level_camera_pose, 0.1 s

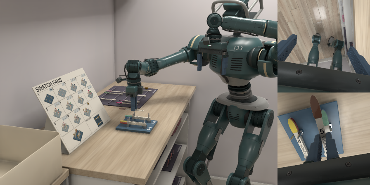R -23 516 1591, 0 100 1, 29 -1 96, 11. L 312 292 1433, 0 100 0, -72 0 70, 110. Base. Camera 1399, 0 26 96, 100 0 0
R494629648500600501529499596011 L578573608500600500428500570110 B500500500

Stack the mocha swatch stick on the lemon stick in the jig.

R496630634499600500529500596000
